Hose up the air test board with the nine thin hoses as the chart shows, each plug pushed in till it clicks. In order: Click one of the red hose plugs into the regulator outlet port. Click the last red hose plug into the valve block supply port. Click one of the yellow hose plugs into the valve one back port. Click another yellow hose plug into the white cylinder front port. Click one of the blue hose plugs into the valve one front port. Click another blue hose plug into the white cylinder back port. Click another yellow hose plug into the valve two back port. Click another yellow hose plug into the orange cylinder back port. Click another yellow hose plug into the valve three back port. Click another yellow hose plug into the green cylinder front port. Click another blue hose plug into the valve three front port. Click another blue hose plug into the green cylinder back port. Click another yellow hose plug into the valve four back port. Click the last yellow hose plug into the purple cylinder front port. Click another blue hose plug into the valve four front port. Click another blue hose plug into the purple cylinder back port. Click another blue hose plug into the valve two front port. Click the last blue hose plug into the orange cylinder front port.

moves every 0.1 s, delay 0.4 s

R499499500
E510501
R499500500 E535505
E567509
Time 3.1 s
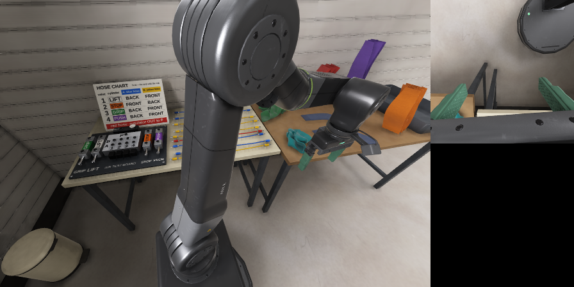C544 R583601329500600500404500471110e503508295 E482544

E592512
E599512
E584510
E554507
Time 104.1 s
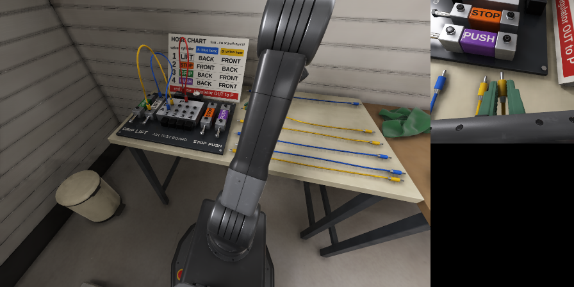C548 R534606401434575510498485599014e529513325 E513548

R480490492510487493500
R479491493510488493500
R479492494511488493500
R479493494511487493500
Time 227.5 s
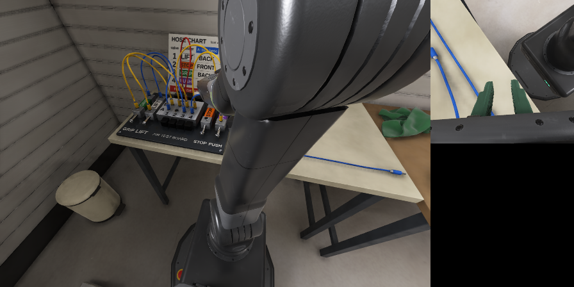C548 R538602338540587471435505424027e513503277 E513548

R538504529493485488500
R529508536494485488500
R521514534495487490500
R515518527496490492500
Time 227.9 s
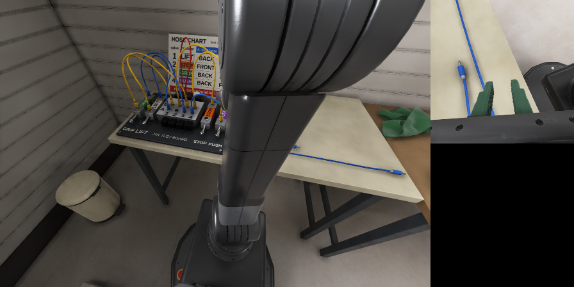C548 R560603342557577472454502411027e512503286 E513548

R510515515498493494500
R506510505
R503505500
R501502500
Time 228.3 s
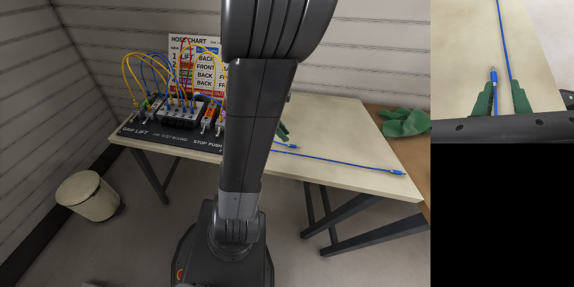C548 R570608355572566478471499404027e514505305 E513548

hold
hold
R507504497
R514509495
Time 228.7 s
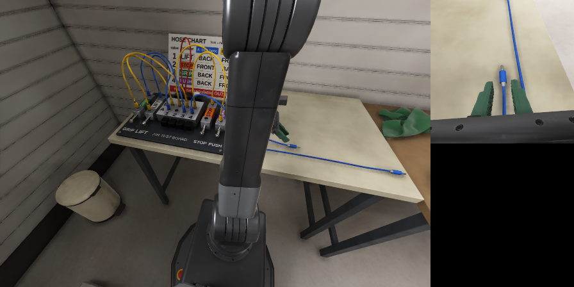C548 R571611356574564480474500404027e514506309 E513548

R518512495500499500500
R518513494
R512513495
R506511498
R503508499
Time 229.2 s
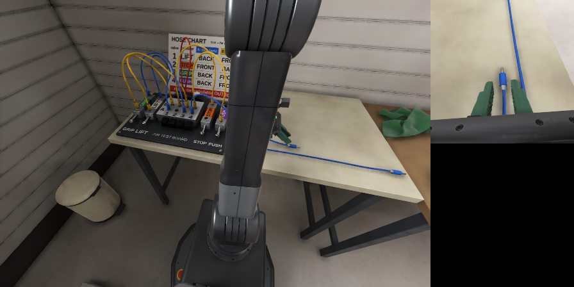C548 R575614355574564480474500403027e516507312 E513548

R502506499
R501503499
R500501499
hold
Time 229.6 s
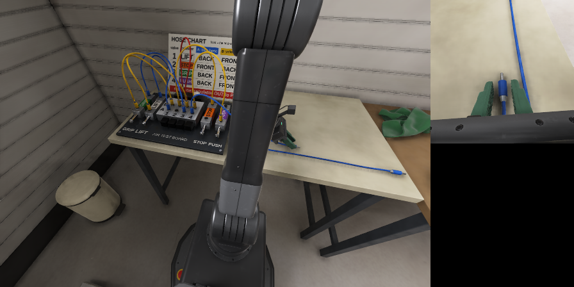C548 R580619354574564480474500403027e519508316 E513548

R500500500500500500474
hold
hold
R500499499
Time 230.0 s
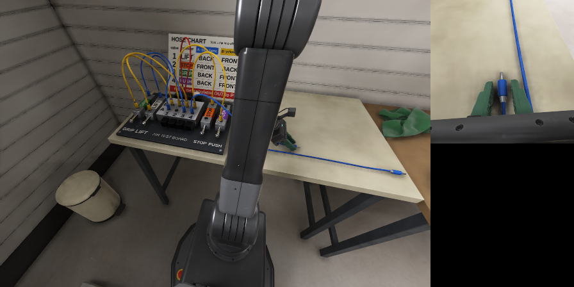C548 R580621354574564480475500403027e519509317 E513548

hold
hold
hold
hold
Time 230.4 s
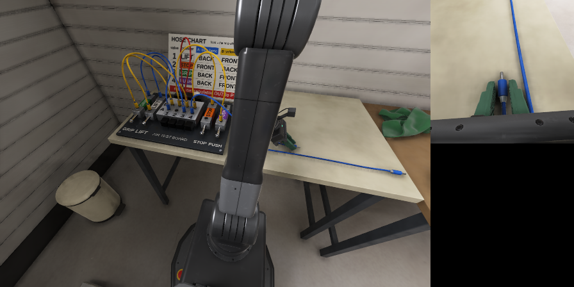C548 R580621354574564480475500403014e519509317 E513548

hold
hold
R499500500
hold
hold
R500499499
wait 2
R499495499
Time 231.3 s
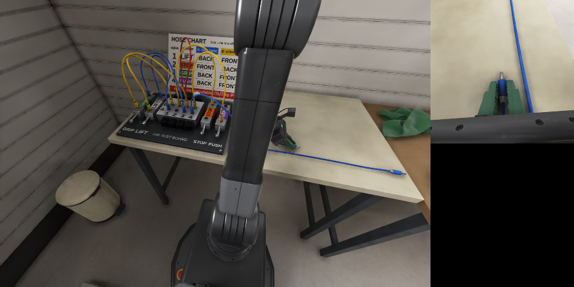C548 R580621354574564480475500403014e519509317 E513548

R499489500501500501500
R497482505502501505500
R494478511504503508500
R490479518506504511500
R486482523507504514500
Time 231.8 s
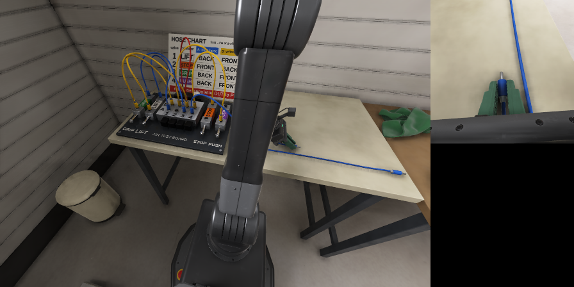C548 R580619353574565480475500403014e519508314 E513548

R484485526508504515500
R482487527509504515500
R481488528509503515500
R480488527509503515500
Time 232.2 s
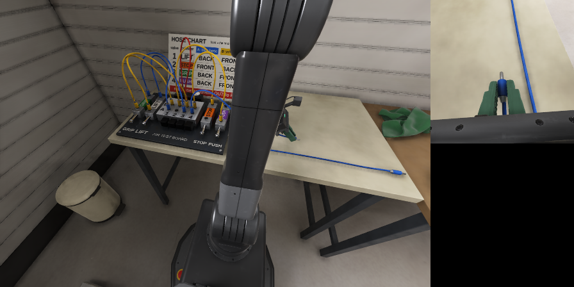C548 R578612358565573482471502404014e517506307 E513548

R478489525509503515500
R476490524509503515500
R475491523508503515500
R474492522508504516500
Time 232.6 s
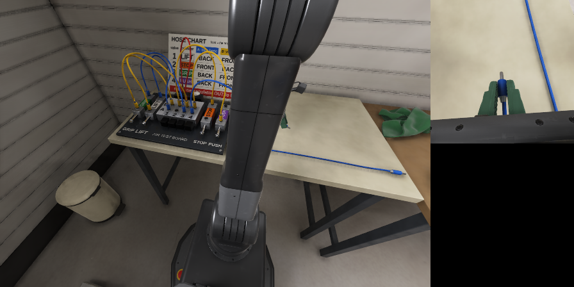C548 R569605372543590491464508407014e516505304 E513548

R473492521508504516500
R472492519508503516500
R471493518508503516500
R470493517508504516500
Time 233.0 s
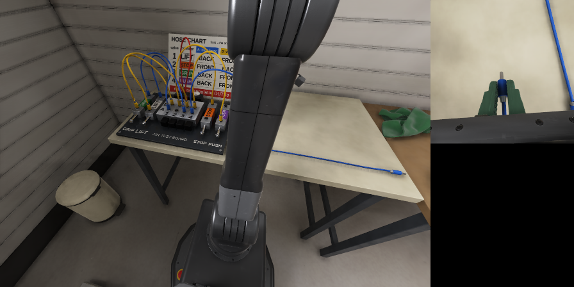C548 R560601382525597500458511410014e516505304 E513548

R469493516508504516500
R469493516508504516500
R469493515507505515500
R468494514507505515500
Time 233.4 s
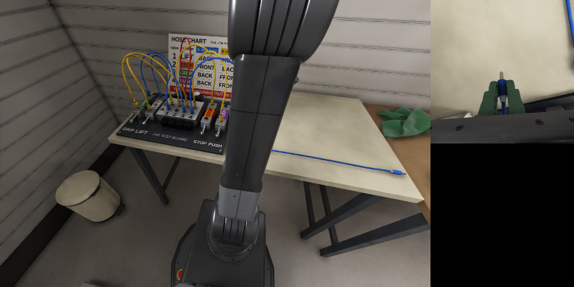C548 R546598392498599513449510414014e516505304 E513548

R467494513508505516500
R468495512508506516500
R469499511507506515500
R472504510507505514500
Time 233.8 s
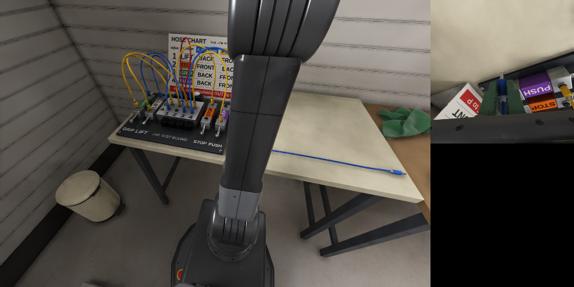C548 R532595399477594525441507419014e516505303 E513548

R480510507506504510500
R488514503504503507500
R494513500502502504500
R499509500
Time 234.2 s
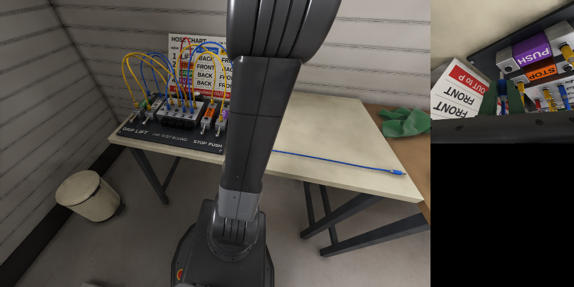C548 R518594405459583538434502425014e515505302 E513548

R500505499
hold
hold
hold
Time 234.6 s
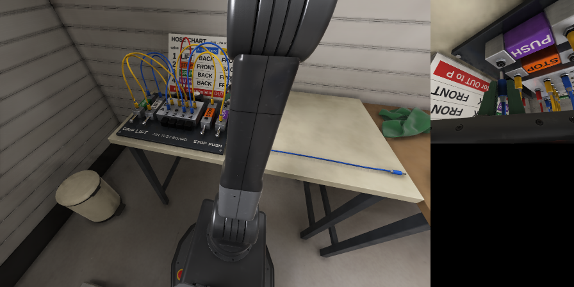C548 R513599407453577544431499428014e516505304 E513548

hold
R500501499
R500503499501500500500
R500505499
